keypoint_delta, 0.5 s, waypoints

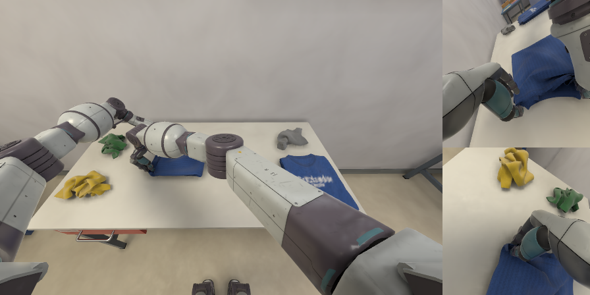R -406 708 472, 34 94 -6, -93 34 15, 0, tips 22 46 154, 30 66 156, 6 67 154. L -436 650 660, 0 100 0, -98 0 -21, 34, tips 22 -31 153, 30 -85 154, 6 -86 154. Base. Head 0 48. Camera 1542, 0 74 67, 100 0 0

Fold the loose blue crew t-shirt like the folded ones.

R499497500519495497450513508t500483499i500520499m500519500 L499500500497500500506499501t500500500i500500500 B500500500
